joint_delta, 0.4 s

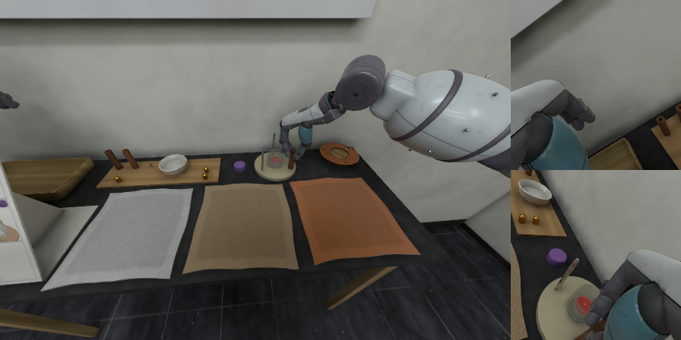R joints 110 58 -63 120 76 -70 19, 695 -165 87, 1 -2 -100, 76 65 0, 9, tips 21 41 153, 30 69 155, 6 73 154. L joints 80 68 0 105 71 -102 15, 658 557 259, 0 0 -100, -100 0 0, 119, tips 21 13 152, 30 -130 154, 6 -130 154. Torso joints 275. Base. Head -5 42. Camera 262 -7 411, 74 -6 -67, -9 -100 0

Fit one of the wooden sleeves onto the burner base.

R495500500500497503500491t500509498i500497499m501497498 L501499499499499500500500
